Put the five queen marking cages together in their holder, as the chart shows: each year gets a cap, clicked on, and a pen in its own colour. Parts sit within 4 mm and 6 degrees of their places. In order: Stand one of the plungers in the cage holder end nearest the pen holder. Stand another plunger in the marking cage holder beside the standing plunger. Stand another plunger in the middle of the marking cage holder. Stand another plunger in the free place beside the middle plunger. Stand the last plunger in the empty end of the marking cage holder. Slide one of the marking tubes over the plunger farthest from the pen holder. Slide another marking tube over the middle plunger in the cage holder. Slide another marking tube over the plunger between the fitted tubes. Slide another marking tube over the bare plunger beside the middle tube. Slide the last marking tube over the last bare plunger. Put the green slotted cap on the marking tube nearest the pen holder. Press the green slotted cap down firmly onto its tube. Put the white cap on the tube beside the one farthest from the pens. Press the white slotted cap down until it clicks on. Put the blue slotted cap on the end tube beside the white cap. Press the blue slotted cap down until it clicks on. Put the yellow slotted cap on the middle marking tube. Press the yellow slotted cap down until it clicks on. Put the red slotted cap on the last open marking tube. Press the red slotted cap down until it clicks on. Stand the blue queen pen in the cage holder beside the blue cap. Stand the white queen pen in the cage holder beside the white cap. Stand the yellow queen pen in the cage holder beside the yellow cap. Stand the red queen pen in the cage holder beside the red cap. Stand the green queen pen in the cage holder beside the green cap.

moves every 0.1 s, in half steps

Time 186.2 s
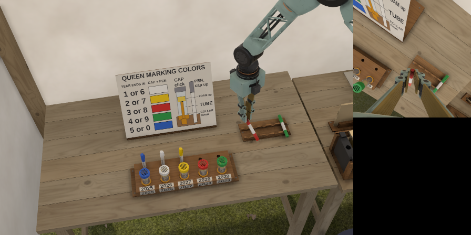C550 R549848543501600494581503559013e598664509

R451480459525480522500
R451480457523478524500
R451480459522478526500
R451480459520480527500
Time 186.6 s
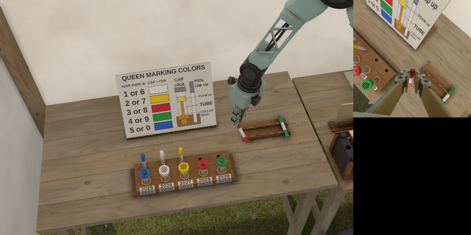C550 R539844534485598510570503571013e596656497

R453482460517480525500
R456482462517480525500
R453482458517480525500
R448482453518480527500
